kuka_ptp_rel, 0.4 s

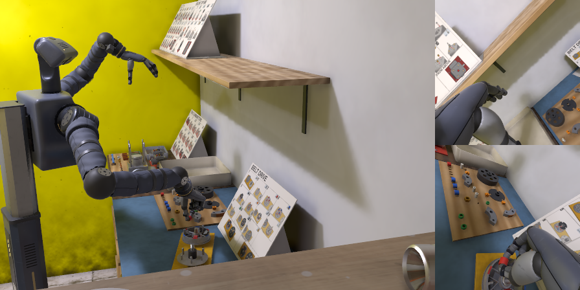R joints -35 66 18 113 76 -45 -11, 395 -402 901, -4 9 -99, 93 36 0, 2, tips 15 35 124, 16 60 125, 7 44 65, -10 42 57, -21 41 52. L joints 110 37 -60 113 80 -92 48, 469 71 1373, 25 -6 -97, -85 46 -24, 96, tips 15 12 123, 21 -106 124, 4 -106 125, -13 -107 122, -28 -104 102. Torso joints 769. Camera -461 -1789 1609, 56 79 -26, 81 -58 -1

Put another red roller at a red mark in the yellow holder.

R: PTP_REL {A1 0.23, A2 -1.95, A3 -2.09, A4 -3.28, A5 0.96, A6 2.32, A7 -4.98}
R: GRIP(0.0)
L: PTP_REL {A1 0.03, A2 0.06, A3 0.05, A4 0.10, A5 0.05, A6 -0.03, A7 0.05}
